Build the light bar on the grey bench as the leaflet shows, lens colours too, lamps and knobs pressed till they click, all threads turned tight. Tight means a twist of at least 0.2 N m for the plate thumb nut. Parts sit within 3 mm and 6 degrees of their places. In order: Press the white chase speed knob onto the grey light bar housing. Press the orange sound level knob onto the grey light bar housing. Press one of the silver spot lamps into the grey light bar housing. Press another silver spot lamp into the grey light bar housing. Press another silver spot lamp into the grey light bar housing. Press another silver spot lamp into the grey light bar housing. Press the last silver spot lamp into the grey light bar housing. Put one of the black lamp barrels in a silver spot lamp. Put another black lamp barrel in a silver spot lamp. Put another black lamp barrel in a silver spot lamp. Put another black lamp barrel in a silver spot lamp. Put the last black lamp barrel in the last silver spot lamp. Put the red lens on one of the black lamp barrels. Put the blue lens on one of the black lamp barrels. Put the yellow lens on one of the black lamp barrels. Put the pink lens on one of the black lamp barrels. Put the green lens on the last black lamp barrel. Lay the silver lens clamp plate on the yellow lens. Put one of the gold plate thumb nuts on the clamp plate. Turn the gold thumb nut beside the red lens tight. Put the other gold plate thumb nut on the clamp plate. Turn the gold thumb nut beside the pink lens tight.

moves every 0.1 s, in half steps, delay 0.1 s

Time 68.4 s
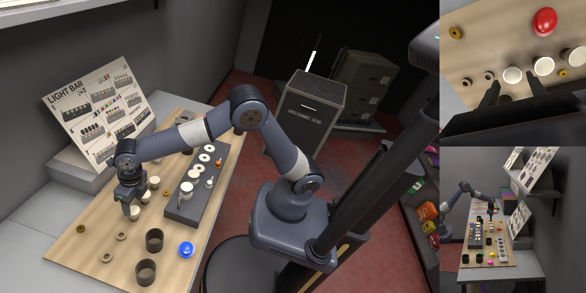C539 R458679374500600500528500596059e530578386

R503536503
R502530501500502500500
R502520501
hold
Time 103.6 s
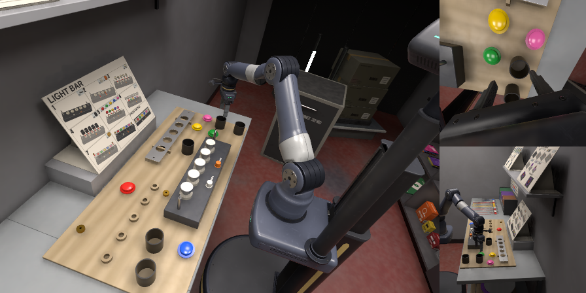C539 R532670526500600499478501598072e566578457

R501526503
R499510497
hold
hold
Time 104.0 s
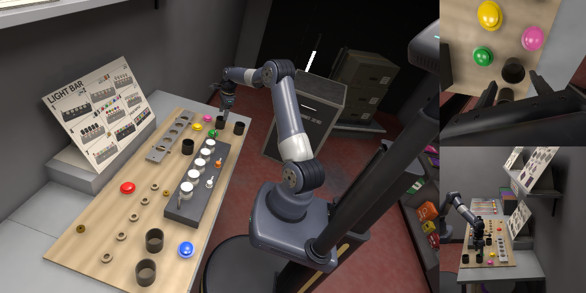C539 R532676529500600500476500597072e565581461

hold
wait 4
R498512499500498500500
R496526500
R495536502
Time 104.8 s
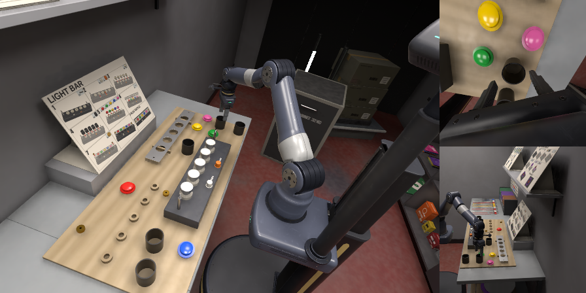C539 R532677529500600500476500597072e565582461

R497536501
R498532499
R501522498
R501510498
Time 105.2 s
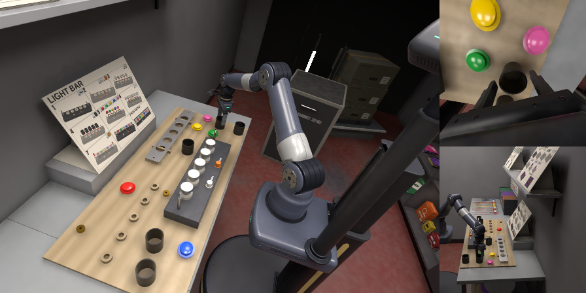C539 R531685529500600500476500597072e564586463

hold
hold
R501498498500500500469
hold
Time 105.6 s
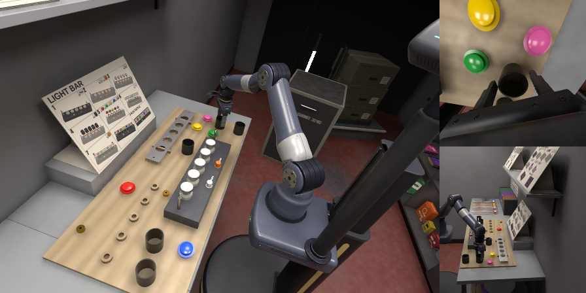C539 R531687529500600500476500597070e563586464

hold
hold
hold
hold
R503482499502500501490
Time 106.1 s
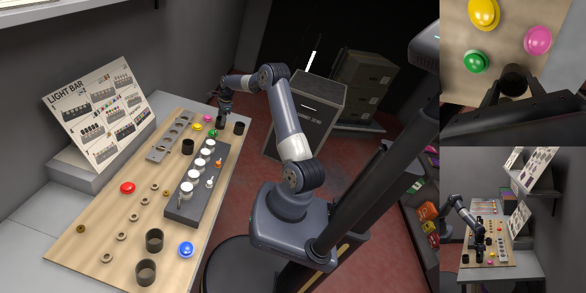C539 R531687529500600500476500597055e563586464

R501462498502500501490
R500432496500500500490
R500408491
R497404472
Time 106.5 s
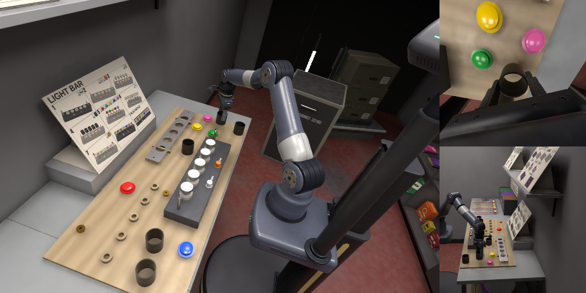C539 R531676529500600500476500597055e564583461

R491414450
R485432425
R481450409
R480464402
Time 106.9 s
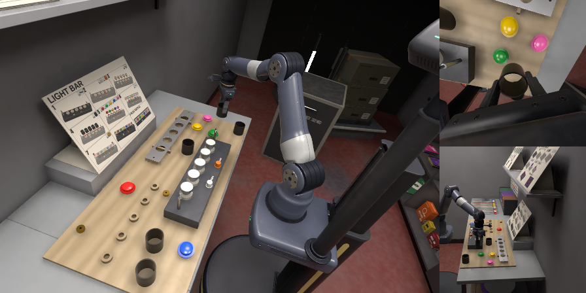C539 R528660516500600500476500597055e567571450

R480470402
R479472399
R482472398
R481472400
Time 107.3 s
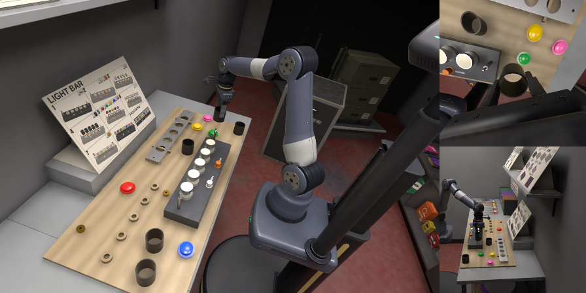C539 R524653495500600500476500597055e569561435

R481474400
R479480399
R480494402
R485524421
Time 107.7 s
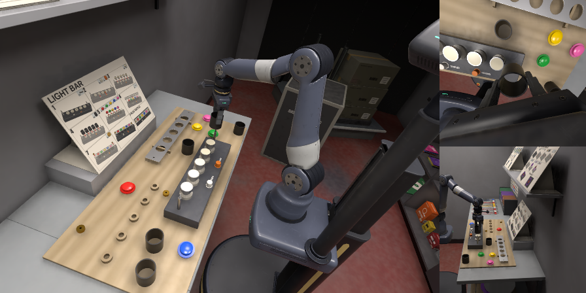C539 R519649473500600500476499597055e573555421

R490552448
R495554472
R498538490500500500500
R501518498
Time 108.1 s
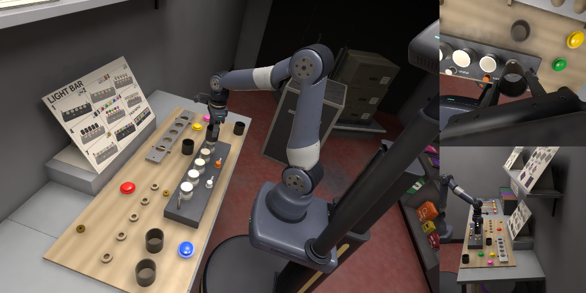C539 R517658463500600500476500597055e572554417

hold
hold
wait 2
R501500503
hold
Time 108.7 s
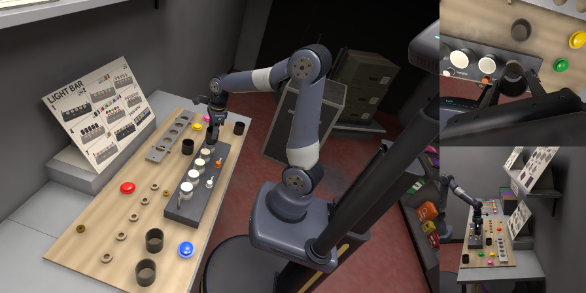C539 R517660463500600500476500597055e571555418

hold
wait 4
R502510501
R502524501
R503536499
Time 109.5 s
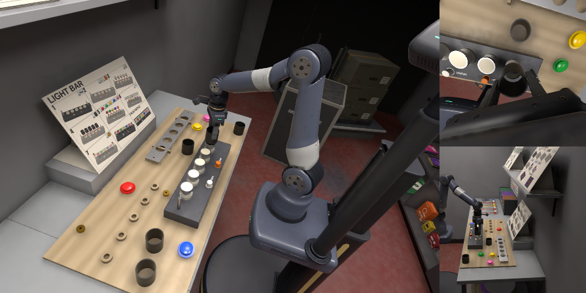C539 R517661463500600500476500597055e571555418

R501540498
R500536500
R502532501
R503526499
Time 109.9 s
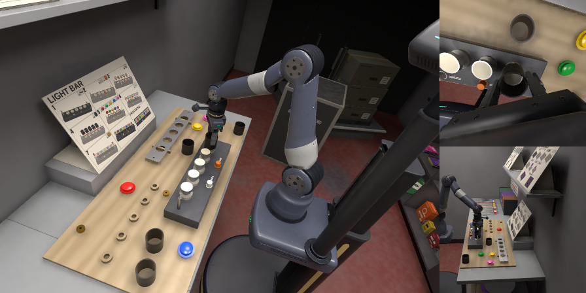C539 R517669463500600500476500597055e567557421

R501518498
R500514500
R502512501
R502506501
